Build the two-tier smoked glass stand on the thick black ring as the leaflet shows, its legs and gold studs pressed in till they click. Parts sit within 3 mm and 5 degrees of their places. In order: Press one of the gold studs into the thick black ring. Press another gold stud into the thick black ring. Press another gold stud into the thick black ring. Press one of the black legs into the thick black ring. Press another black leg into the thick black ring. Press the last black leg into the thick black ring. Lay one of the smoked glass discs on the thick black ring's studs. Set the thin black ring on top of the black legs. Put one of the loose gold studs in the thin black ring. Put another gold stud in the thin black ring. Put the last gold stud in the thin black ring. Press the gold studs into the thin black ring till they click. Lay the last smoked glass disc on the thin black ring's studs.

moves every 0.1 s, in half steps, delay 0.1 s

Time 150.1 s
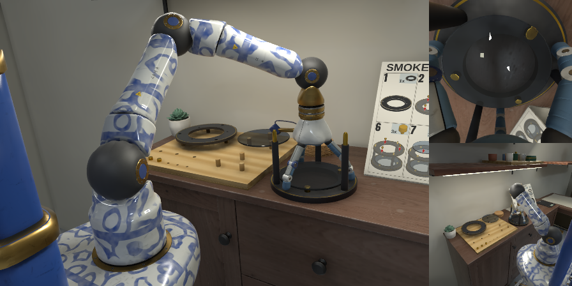C519 R556606466501600500579500561142t500409641i573542644m423545642e479515471

Rt500507504i495497503m507495504
Rt500506503i497498502m505496503
Rt500505503i499499502m504497503
Rt500504502i499499501m503498502
Rt500503502i499499501m502498502
Ri499499500
Rt500503501
Rt500502501i501500500m502498501
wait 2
R500502502
R502500504m501498501
R501500506i499500500
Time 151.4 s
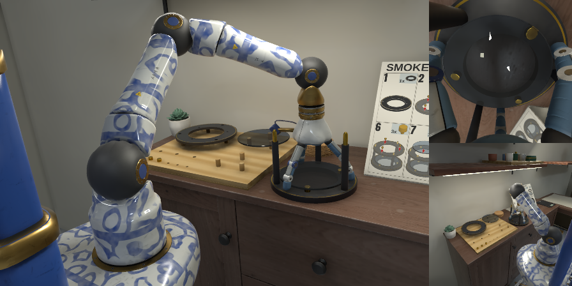C519 R556605466501600500579500561142t500409641i575543644m422545642e479515471

R502500504
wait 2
Rt500502501
Rt500501500m501500500
Rt500499500i501500500m499500500
Rt500498499i501501499m499501499
Rt500498498i502501498m498501498
Rt500497498i503502498m497501498
Rt500495496i507504494m494503495
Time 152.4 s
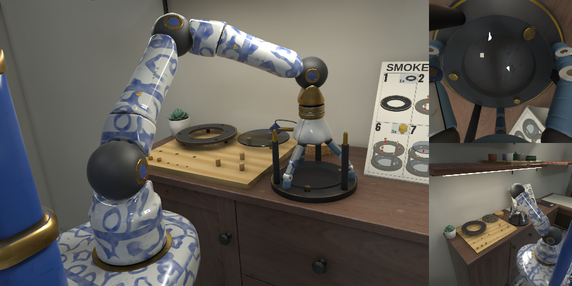C519 R556605467501600500579500561142t500407640i576544643m420546640e479516471

Ri507504495m496502497
R500500502t500498498i506503496
hold
R500500500i502501499
hold
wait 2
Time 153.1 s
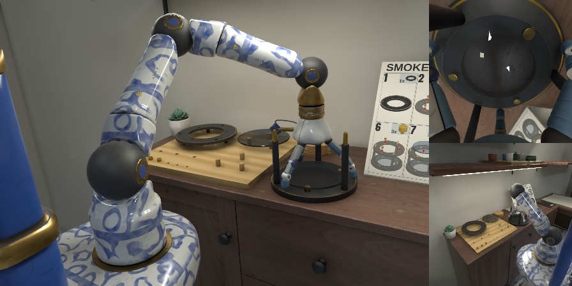C519 R556606467501600500579500561142t500403637i584548638m416548637e479516471

R500486500
R500470500
R500454500
R500442500t500503502i497498503m502499502
R500428500t500508506i492495506m507496506
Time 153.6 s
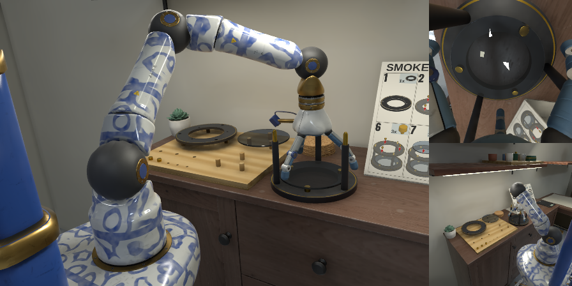C519 R556597467501600500579500561142t500403637i583548638m416548637e477513469

R500416500t500512508i488493508m510494508
R500412500t500511507i488493507m511494508
R500414502t500511505i489494504m512493505
R502424500t500508502i491495502m512493502
R500436500t500507501i491495501m511494501
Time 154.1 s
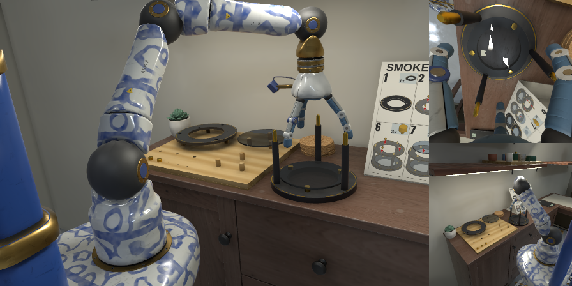C519 R556575467501600500579499561142t500420646i567539646m432539647e474507464

R491454509500496500500t500504500i489494500m510494500
R480468520500490500500t500505500i490494500m510494500
R466482535502478502500t500507500i490494500m510494500
R453492547504466502500t500510500i496497500m509495500
R444498552504460502500t500510500i496497500m504498500
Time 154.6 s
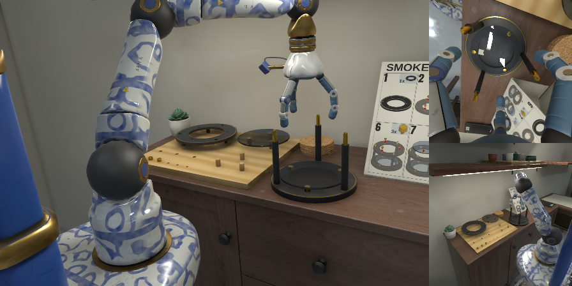C519 R549567474500600501569499572113t500430647i554531647m447530647e469504462

R442498552504460500500t500509500i496498500m503498500
R442500552504460502500t500509500i496498500e464480478
R442500552506460503500t500502500i492496500m509495500
R444500554506460503500t500520499i470483495m530483495
R442500554504460502500t500501500i501500500m500501500
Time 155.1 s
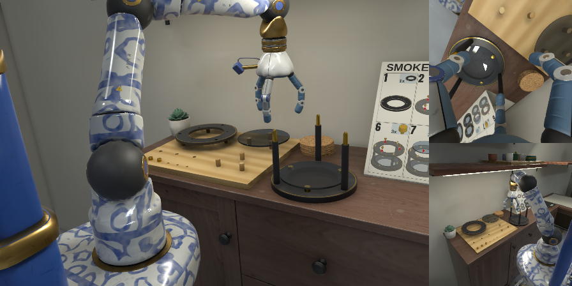C519 R534567488498600505539496592089t500442647i543525646m458524646e459499457

R442502552504460502500t500501500i507504500
R444504552506462503500t500493500i516509501
R444504552506462503500
R444504552504460502500m497501500
R444506552504460502500
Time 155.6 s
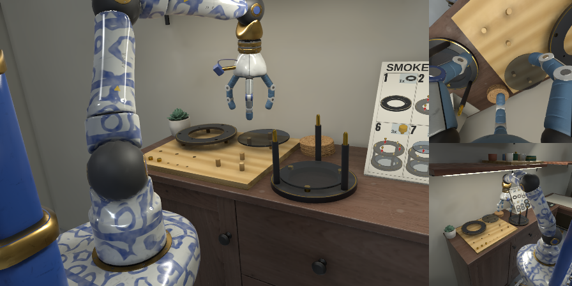C519 R519568502495600507503493600098t500443647i549528646m451529647e453497455

R444508552506460503500
R444510552506460503500
R446510552504460500500e494502503
R446512554504462500500
R446512552506462503500
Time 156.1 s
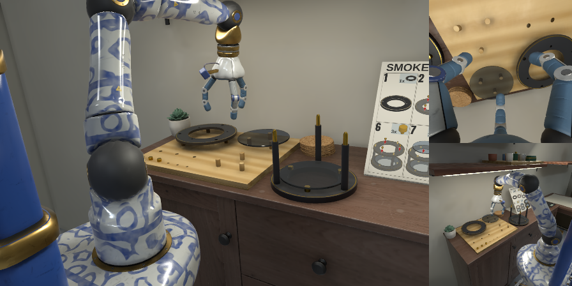C519 R506570514491599507471490595099t500443647i550529646m450529647e451498456

R444512552506460503500
R446512552506460503500e481518526
R446512554506460503500
R446512554504460500500
R446512552504462500500e483522530
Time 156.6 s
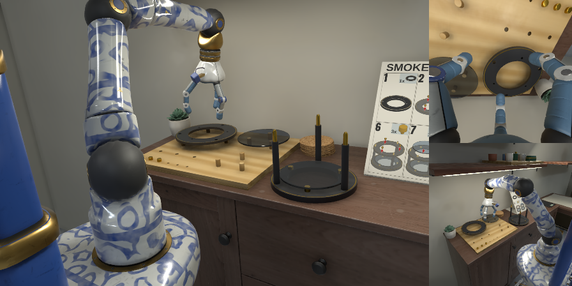C519 R490574530487599507436486576099t500443647i550529646m450528647e447503463

R446512552506462503500e480526532
R444512552506460503500e482528532
R446512552506460503500e482532534
R446512552506462503500e484536536
R446514554506462503500e484540536
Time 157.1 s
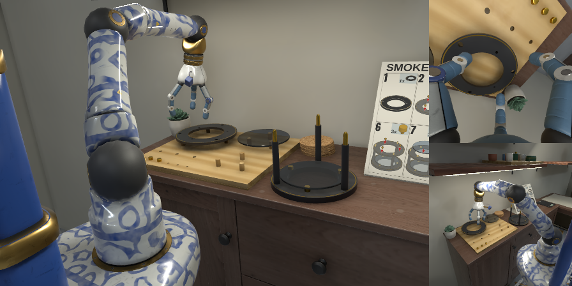C519 R475577544483598505414482548099t500443647i550529646m450528647e442511472

R446516552506460503500e490540535
R448522551506460503500e490542535
R457534544506462503500e490544533
R466544533504464500500
R482542520504476500500
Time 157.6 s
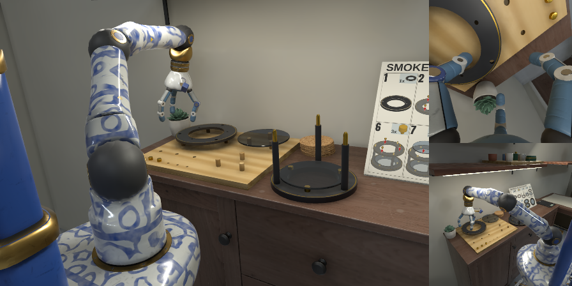C519 R463584555480598502404480517099t500443647i550529646m450528647e440520480

R491534509502488500500
R498520502
hold
hold
hold
R500512500502500502500
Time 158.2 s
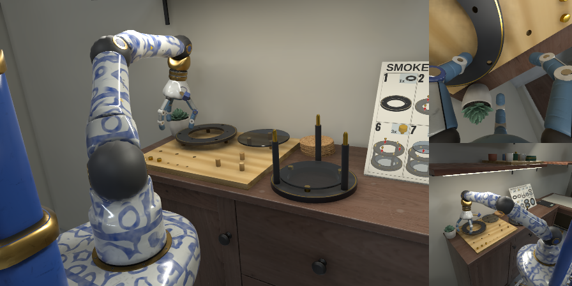C519 R461590557480598502402480509099t500443647i550529646m450528647e439524483

R500526502
R500532502e489514507
R500532502e483520508
R502526500e487516507
R502518500t500504500i497498500m502499500
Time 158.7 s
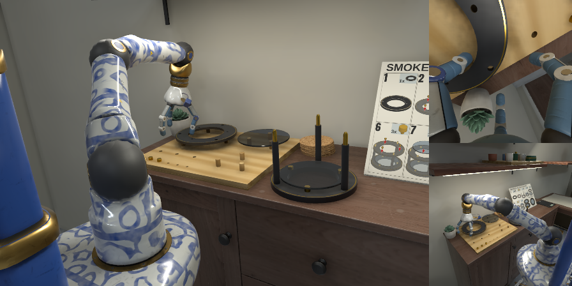C519 R461596558479598502403479508099t500443647i550529646m450528647e437527484

R500512500t500506500i495497500m504498500
Rt500505500
R500502498i495497500m504498500
Rt500496500i495497500m504498500
Rt500496500m504498500
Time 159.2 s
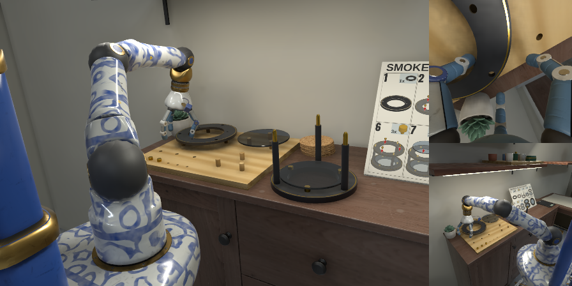C519 R461599558479598502403479508089t500448647i545526646m454527647e436528485

Ri495497500m504498500
R500500500i496498500m504497500
Ri496498500m504497500
Ri496498500m504497500
Ri496498500m504498500
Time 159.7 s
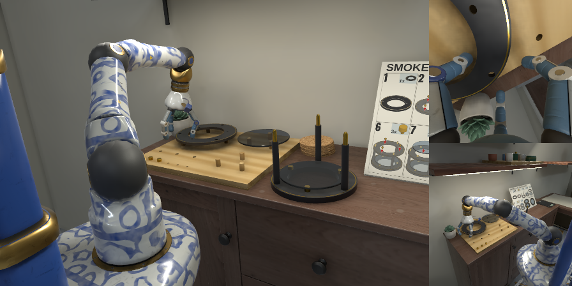C519 R461599558479598502403479508082t500444647i539522646m460523647e436528485

Ri496498500m505498500
Ri496498500m505498500
Ri496498500m505497500
Ri496498500m505497500
Ri496498500m505497500
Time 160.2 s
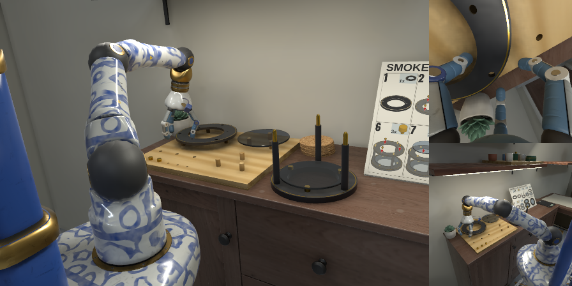C519 R461599557479598502403479508073t500444647i533519646m466520647e436528485

Ri496497500m505497500
Ri496497500m505497500
Ri496497500m505497500
Ri496498500m505497500
Ri496498500m505497500
